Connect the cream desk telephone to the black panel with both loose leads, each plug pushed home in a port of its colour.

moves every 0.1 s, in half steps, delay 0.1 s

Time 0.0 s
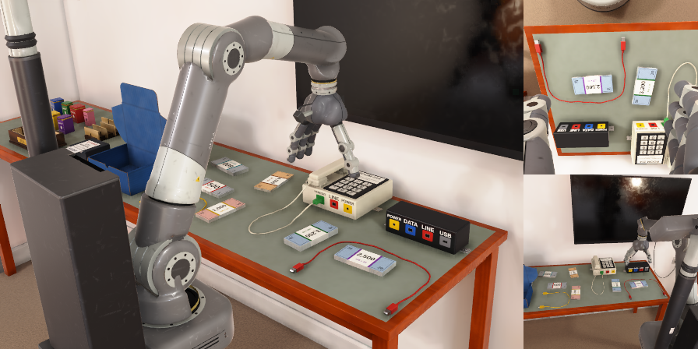C523 R529649614500600500434500575152t500408676i530590678m500590678r470590678e471562536

hold
Ri500503499r500503499
Ri500513494r500513494
Ri500520490r500520490
Ri500528482r500528482
Ri500522485r500522485
Ri500515489r500515489
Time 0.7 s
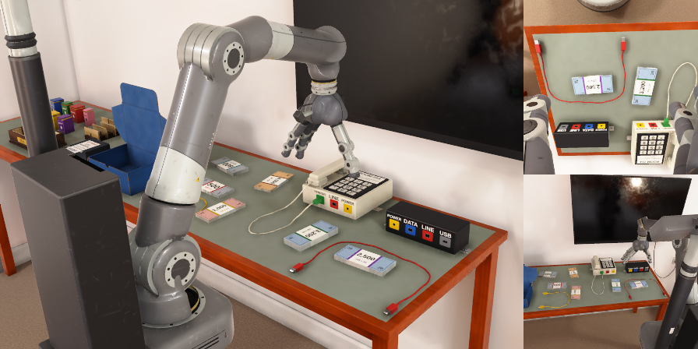C523 R529649614500600500434500575152t500407676i530618663m500590678r470618663e471562536

Ri500507494r500507494
hold
Ri500502498r500502498
Ri500504496r500504496 B501500503
B504500512
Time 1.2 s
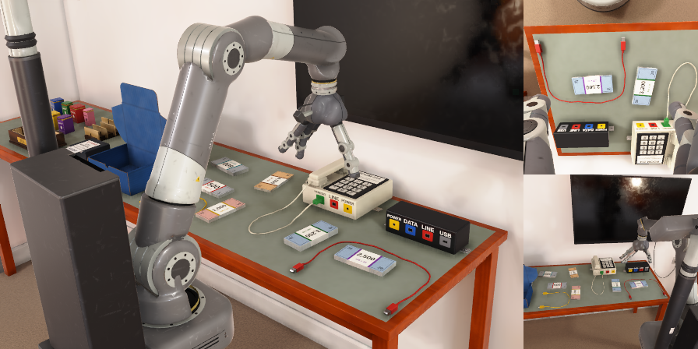C523 R528649614500600500434500575152t500407676i530622660m500590678r470622660e471562536

B509500525
R498500502 B513500537
B516501548
R498500502 B519501557
B522501563
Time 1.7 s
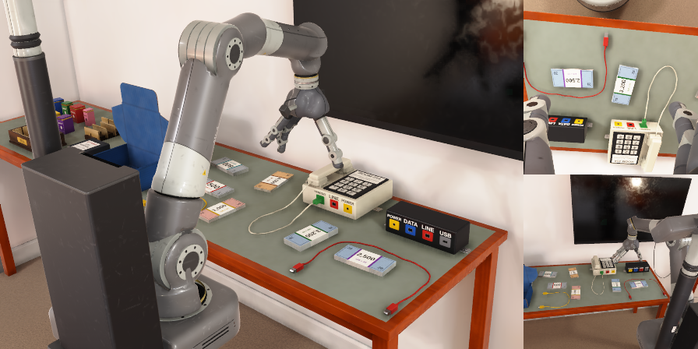C523 R516649630500600500425500566152t500407676i530622659m500590678r470622659e470562544

B524502569
R498500500 B525502574
B525502574
B526502573
B525502572
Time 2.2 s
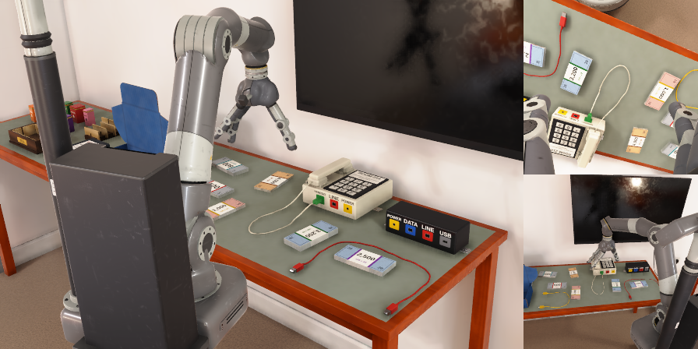C523 R485649660500600500409500542152t500407676i530622659m500590678r470622659e464563563

B523502567
B521501561
B519501553
R504500499r500503498 B515501545
B511501534
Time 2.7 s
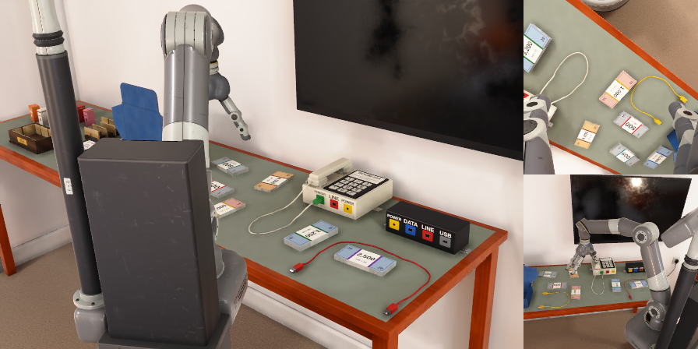C523 R451649678500600500402500518152t500407676i530622659m500590678r470623659e454563581

B508501522
R504500499 B504500510
hold
hold
hold
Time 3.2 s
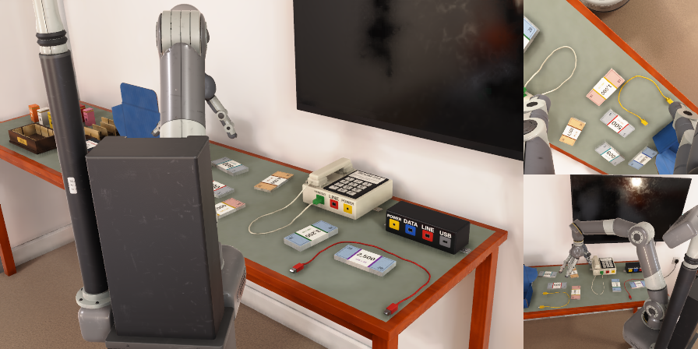C523 R445649680500600500401500514152t500407676i530622659m500590678r470624657e452563583

hold
hold
R496500503500498500500t500502500i500503498m500498500
R489500508500496500500t500511500m500489500
R480500515500492500500t500512500m500488500
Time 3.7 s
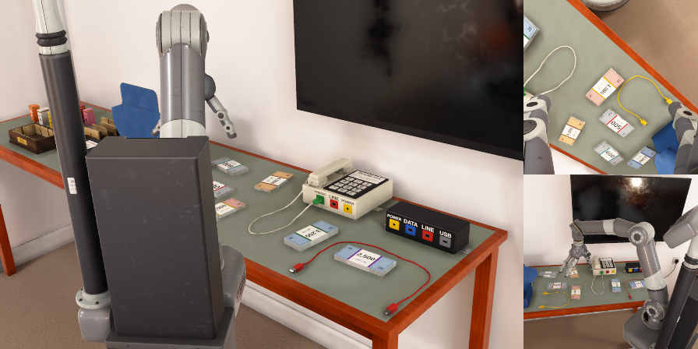C523 R444649681500600500401500513152t500411676i530623658m500586679r470625657e452563584

R473500520500488500500t500511499m500489499
R465500525500484500500t500508499m500490499
R460500528500484500500t500507500m500489500
R460500528500482500500t500506500m500488500
R460500530500482500500t500507500m500488500
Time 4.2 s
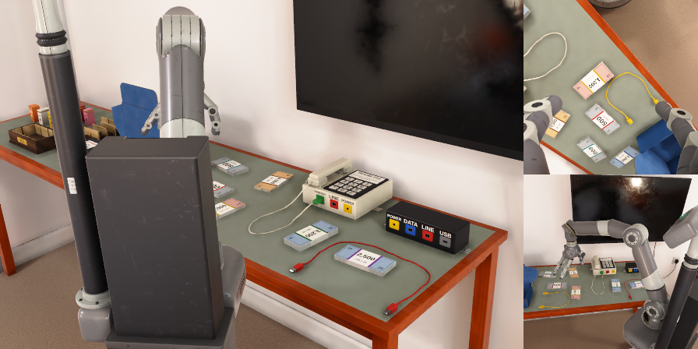C523 R436649687500600500400500500122t500424676i530625657m500569678r470625657e450566589

R460500530502484500500t500507500m500488500
R460502530502482500500t500508500m500488500
R458504529500482500500t500508499m500488500
R460510530500484500500t500509499m500488500
R460526530500482500500t500509500m500488500
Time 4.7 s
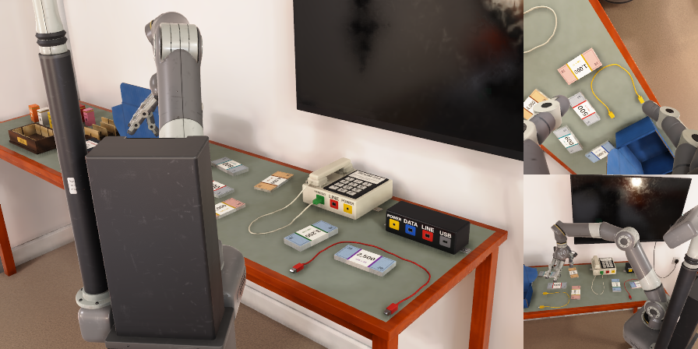C523 R424650695500600500401500483094t500434676i530625657m500551678r470625657e447572598

R460544528502482500500t500509500m500488500
R458556529502484500500t500510500m500488500
R460560530500482500500t500510500m500488500
R460564530500482500500t500510500m500488500
R460566530502482502500t500512500m500494500
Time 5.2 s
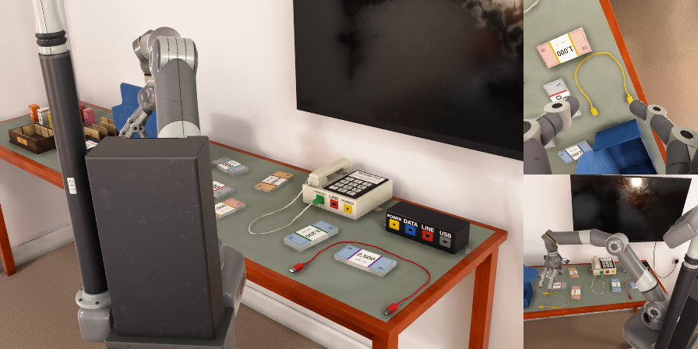C523 R413664703501600499406501466063t500447676i530625657m500534678r470625657e442581609

R460564528502482502500t500512500m500495500
R460564528502484500500t500512500m500496500
R458564531502484500500t500512500
R460564530502482500500t500512500
R462564530502482502500t500503499m500495499
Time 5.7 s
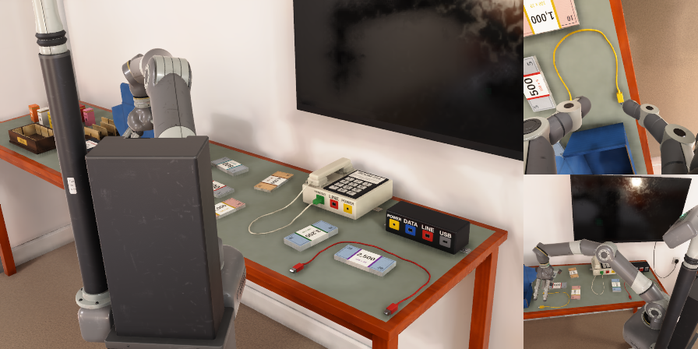C523 R400684712501600500414501449038t500465676i530625657m500526678r470625657e435598622

R460564530502482502500t500513496i500495504m500479492r500495504
R458564529502482500500t500505500i500501500m500501500r500501500
R460564528500484500500t500511498i500497502m500489496r500497502
R464562528500486500500t500500502i500502498m500512504r500502498
R471558525502486500500
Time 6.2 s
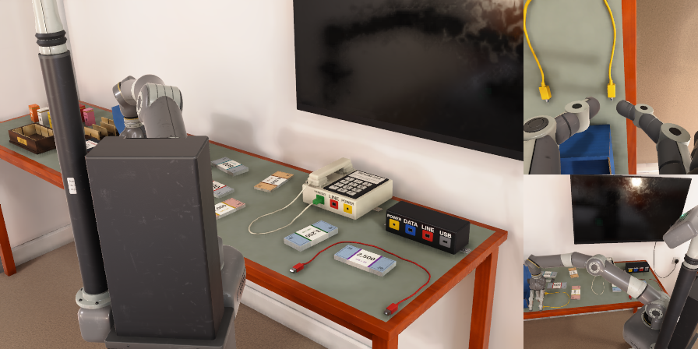C523 R389702720501600500423501436017t500475674i530622659m500516675r470622659e426618630

R478542515502490502500m500510503
R487526508502494502500
R495510505
Ri500501500r500501500
hold
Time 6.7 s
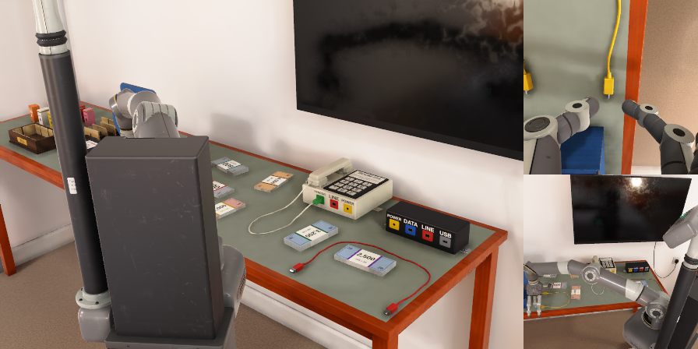C523 R386709723501600501427501432030t500473676i530624657m500525678r470624657e423626632

R502500500
R502502500
R507512495
R515522492
R517530491
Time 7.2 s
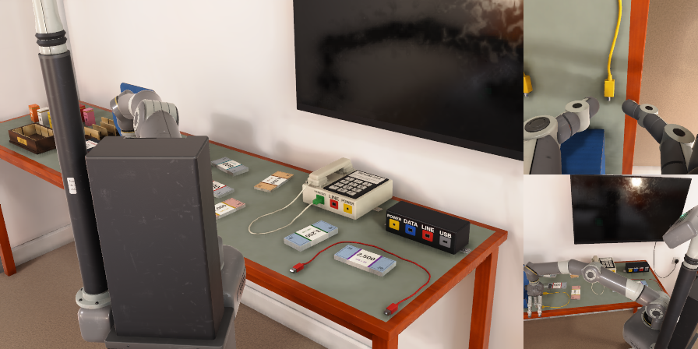C523 R387711722501600501427501432030t500473676i530625657m500525678r470625657e424625632

R513534492500498500500
R507530495
R504520497
R502514498
R500508498
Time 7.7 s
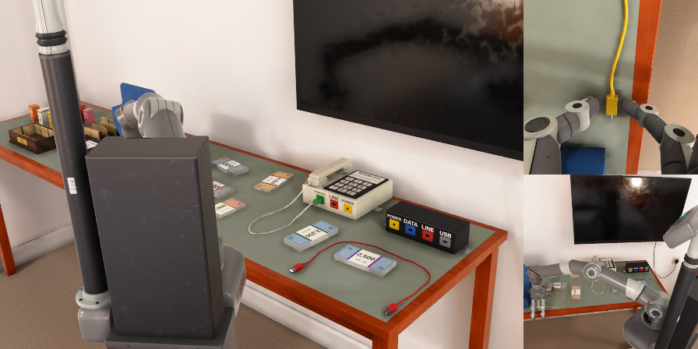C523 R389718721501600501427501431030t500472676i530625657m500525678r470625657e427624632

R500504500
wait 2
R500502500t500505500m500496500
R500504500
Rt500505500m500496500
Rt500506500m500496500
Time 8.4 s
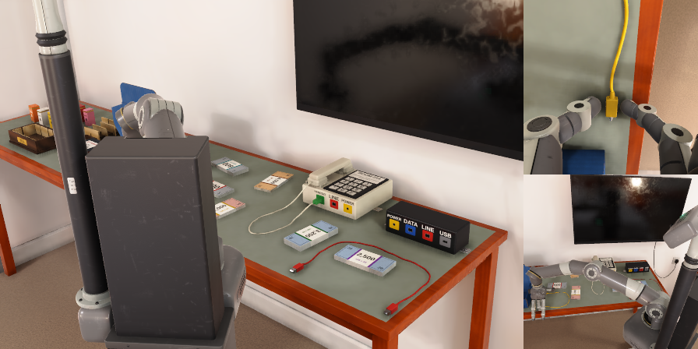C523 R390719721501600501427501431024t500475676i530625657m500523678r470625657e427624632

Rm500496500
Rt500506499m500496500
Rt500506499m500495500
Rt500506500m500496500
Rt500501500m500499500
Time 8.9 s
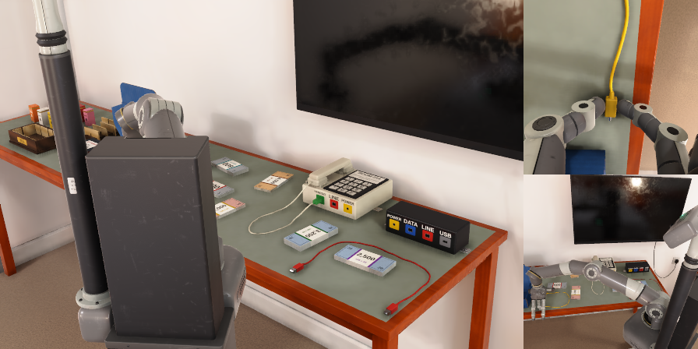C523 R390719721501600501427502431013t500481676i530625657m500518678r470625657e427624632

Rt500512495i500498502m500481492r500498502
Rt500524487i500494505m500463479r500494505
Rt500533481i500491508m500452468r500491508
Ri500492507r500492507
Ri500492506r500492506
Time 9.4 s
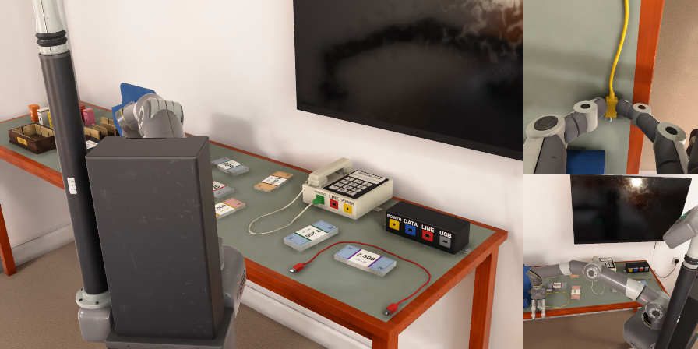C523 R390719721501600501427502431009t500484675i530618663m500516677r470618663e427624632

R500500498t500531483i500492506r500492506
R499488496i500494504r500494504
R501470492
R504438483500504500500
R508414473500508500500
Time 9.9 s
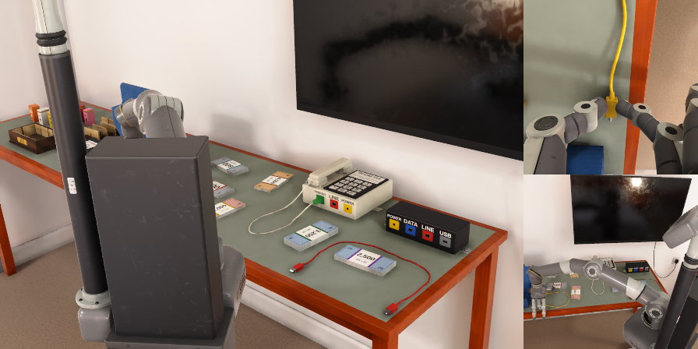C523 R389715719501600501427501432009t500484675i530605672m500516677r470605672e427621632

R511390464500512500500
R516380459498516500500
R519376455498520500500i500504498m500452469r500504498
R523378454498522500500
R531378451498522500500
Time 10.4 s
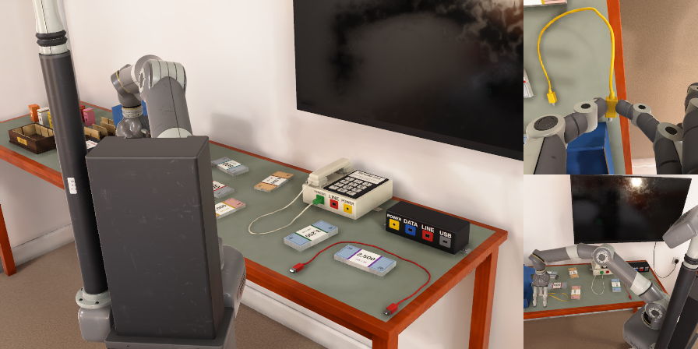C523 R394680707500600502417501445009t500484675i530606671m500516677r470606671e434592618

R537382448498522498500
R542386445498520498500i500499500r500499500
R548390442496520501500
R560396440496522501500i500497502r500497502
R568402439498522500500i500495503r500495503
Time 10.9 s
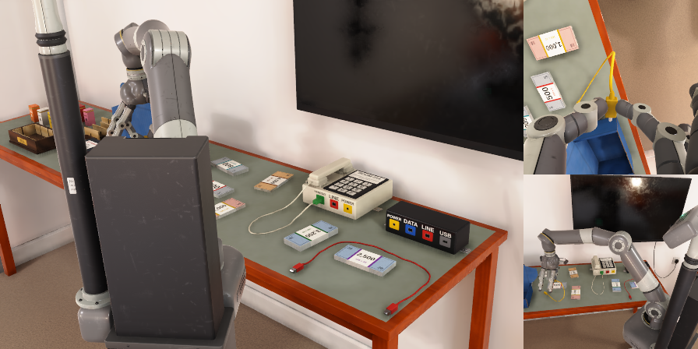C523 R407649692500600501407501462009t500484675i530606671m500516677r470606671e441572599

R575410436498522498500
R583420435498522498500i500498501r500498501
R593434435498522500500i500499500r500499500
R603446434496522501500
R612460435496522499500i500498501m500452468r500498501
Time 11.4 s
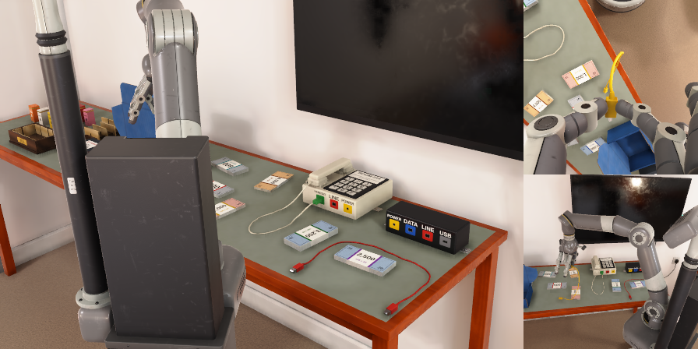C523 R428630676500600501402500480009t500484675i530601674m500516677r470601674e447561580

R614476436498520498500i500497501r500497501
R618492440498520500500
R621504443498522500500i500497501r500497501
R622516449498522498500i500496502r500496502
R620526452498522498500
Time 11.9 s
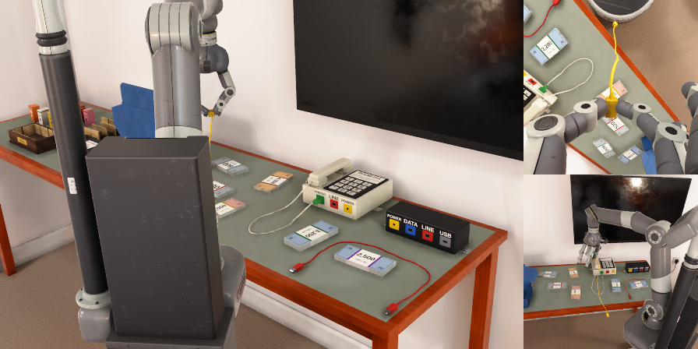C523 R460627659500600501400500500009t500484675i530598675m500516677r470598675e451555561

R619538456498522500500
R619546460498520500500
R614552465500520498500
R613558469500520498500
R609566471500522498500
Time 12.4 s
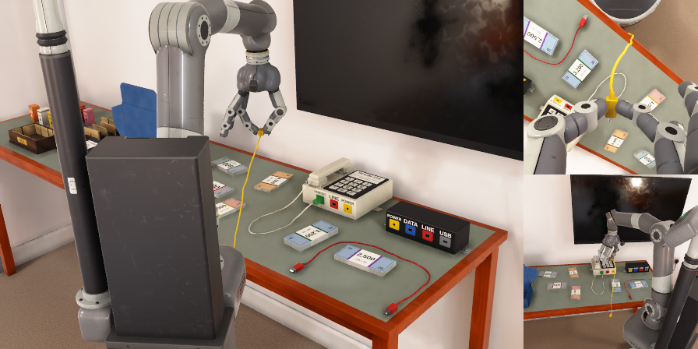C523 R496641647499600500402499522009t500484675i530595677m500516677r470595677e456555558

R610572475500522498500
R606574478500520500500
R602578481500520500500
R601584485502520498500
R599586489502520498500
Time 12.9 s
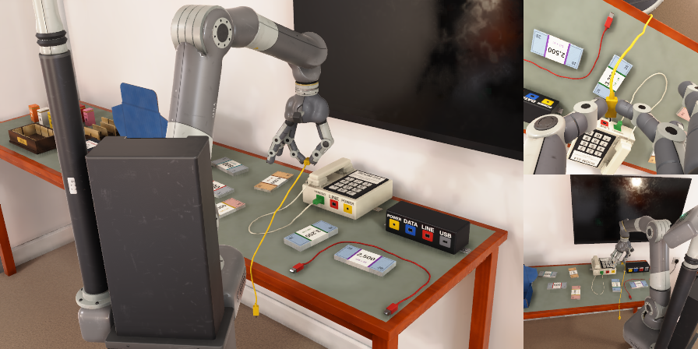C523 R522660642499600499408499540009t500484675i530595677m500516677r470595677e464558567

R596588492502522498500
R594592494502522498500
R590594496502520498500
R589596499500520498500
R587598503502520498500
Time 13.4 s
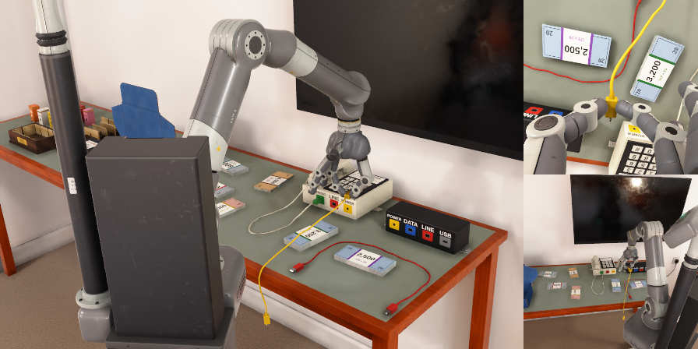C523 R549686639499600500418500558009t500484675i530595677m500516677r470595677e481568582

R582598506502518498500
R572590507502514500500
R560578509502512500500
R542556508
R523534507502502498500
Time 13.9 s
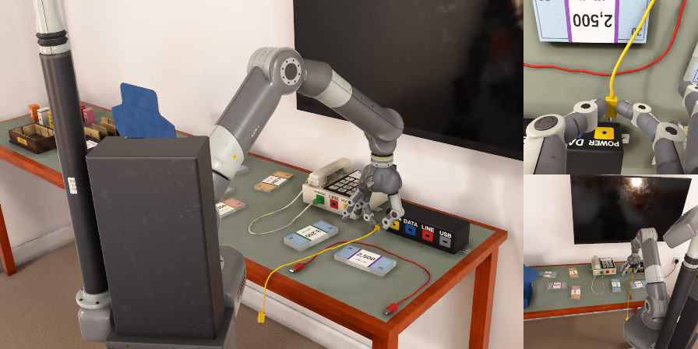C523 R570711640498600499428499569009t500484675i530595677m500516677r470594677e502589594

R511514504
R503502504502500498500
hold
hold
hold
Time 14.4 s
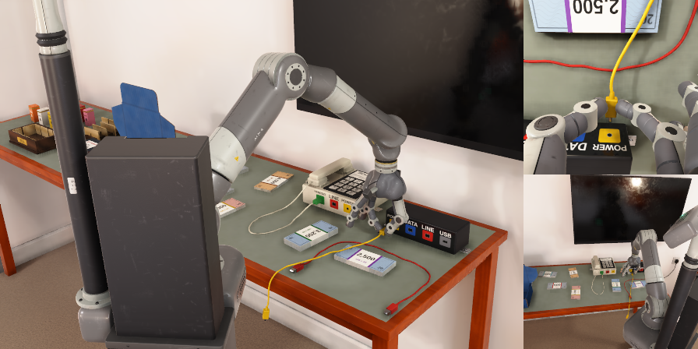C523 R571713641499600500428499570009t500484675i530595677m500516677r470595677e503590595

hold
hold
hold
hold
hold
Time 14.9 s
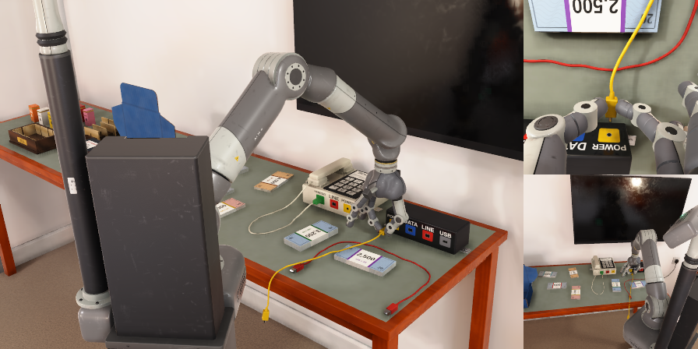C523 R571713641500600500428499569009t500484675i530595677m500516677r470595677e503590595

hold
hold
hold
R502500502
R509498509
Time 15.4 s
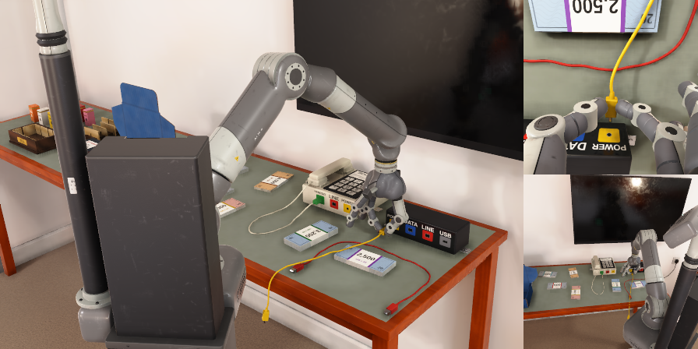C523 R571713641500600500428499569009t500484675i530595677m500516677r470595677e503590595

R517498516502498500500
R514498514
R510498511
R507498509
R509500509
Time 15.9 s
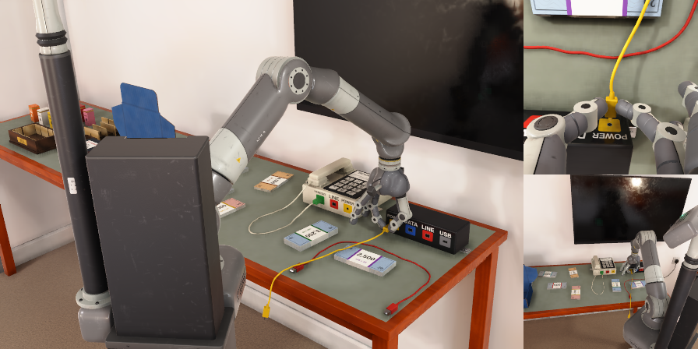C523 R574713644500600501427499569009t500484675i530595677m500516677r470595677e505592596

R507500507
R507500507
R507498507
R507500505
R505500505
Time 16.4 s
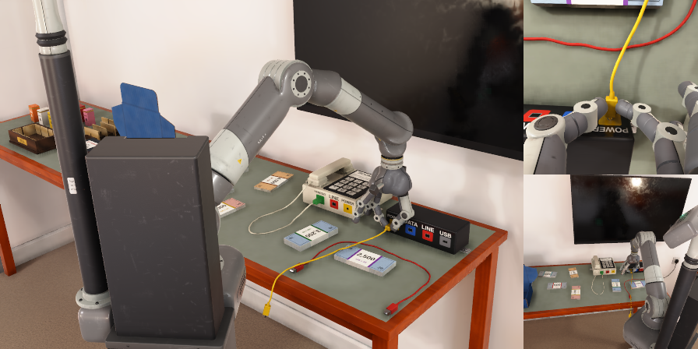C523 R576713646499600501428499569009t500484675i530595677m500516677r470595677e506595597

hold
hold
hold
R507500507
R512500510
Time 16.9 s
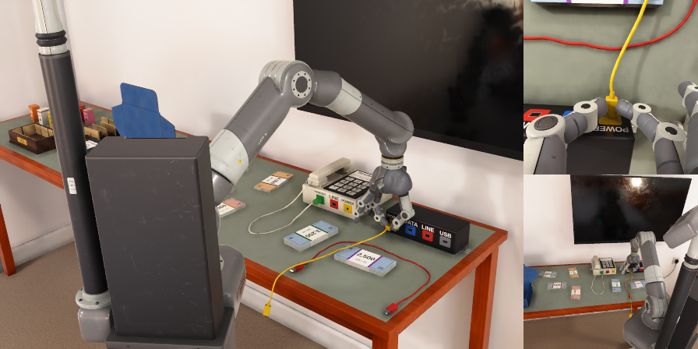C523 R576713646499600501428499569009t500484675i530595677m500516677r470595677e506595597

R512500514
R514500514
R514498514
R515498516
hold
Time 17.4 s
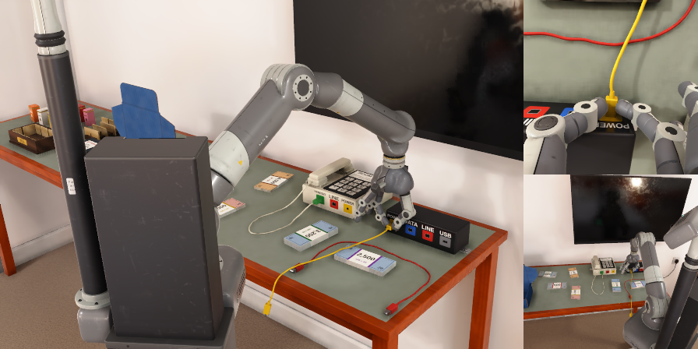C523 R577713647498600500428499569009t500484674i530595677m500516677r470595677e507597598

hold
hold
R507498507t500517493m500473488
R500498500t500499500m500499500
R500498500t500498500m500501500
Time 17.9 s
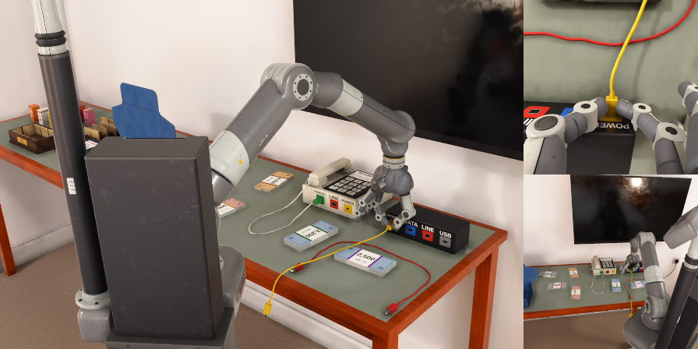C523 R577713647499600501428499569009t500484675i530595677m500516677r470595677e507597598

R500500500t500498500m500502500
Rt500497499m500503499
Rt500493500i500509496m500507500r500509496
Rt500491500i500517491m500507500r500517491
Rt500493501i500521487r500521487
Ri500518487r500518487
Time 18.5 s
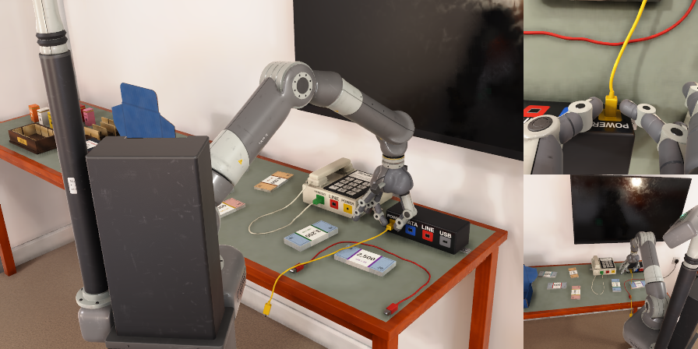C523 R577713647500600501427499569026t500475675i530606671m500524678r470606671e506596597

hold
Ri500509493r500509493
Ri500506495r500506495
hold
Ri500501499r500502498
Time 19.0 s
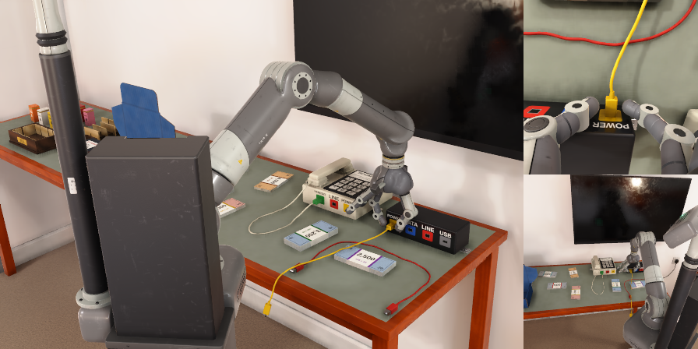C523 R577713647500600501427499569030t500472676i530624658m500526678r470623658e506596597

R500496500i500503497r500504497
R500488498
R500474498r500502498
R495462497
R480452491
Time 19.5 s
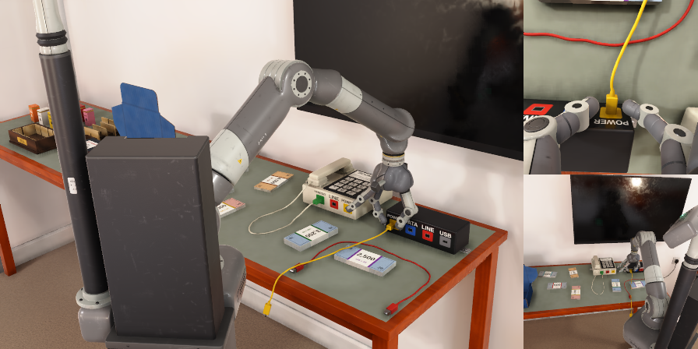C523 R577710647500600501427499569030t500472676i530622659m500526678r470625657e506594596

R459448480496500503500
R434454467495500505500
R410470455493500507500
R395482445493500507500
R386492440491500507500
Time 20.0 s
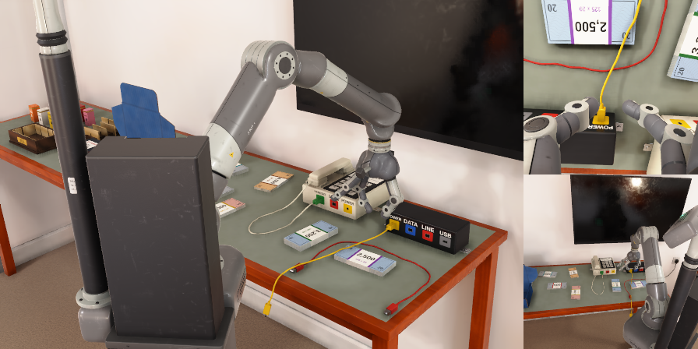C523 R563698640497600498427499569030t500472676i530622659m500526678r470625657e495580590

R384500441491500507500
R382502441491500507500
R382500441491500509500e441462468
R382500441489500510500e445466468
R390502444489500508500
